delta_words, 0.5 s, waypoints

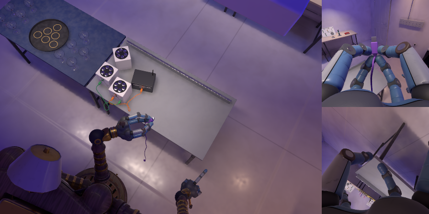R 348 1940 126, 47 82 32, -72 14 68, 24, tips 0 -22 178, 146 0 158, 0 22 179, -146 0 158. L 5 1308 405, 95 4 31, 24 -70 -67, 13, tips 0 20 177, 20 -4 177, -2 -13 174, -12 0 173. Base. Camera 2877, 5 93 35, 100 -5 0

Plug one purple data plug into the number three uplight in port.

R open 1t500500500i499500501m500500500r500500500 L right 0 tipaway 0 close 12t500494497i490504494m502504498r503500499 B500500500
